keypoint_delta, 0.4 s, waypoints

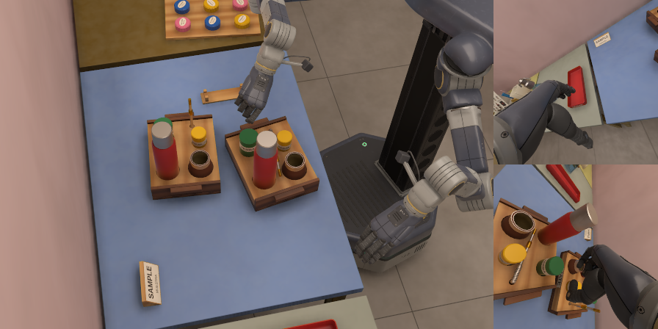R 27 1467 1133, -33 94 8, -19 2 -98, 15, tips 17 27 106, 17 70 108, 7 43 74, -10 41 66, -22 39 59. L 330 1396 710, 0 100 0, 87 0 49, 96, tips 15 12 123, 21 -106 124, 4 -106 125, -13 -107 122, -28 -104 102. Base. Camera 1657, 1 84 55, 100 -1 0

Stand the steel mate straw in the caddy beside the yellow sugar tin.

R483529467568511502540512527t501500500i501496500m500500501r500499500l500500500 L500500500 B500500500
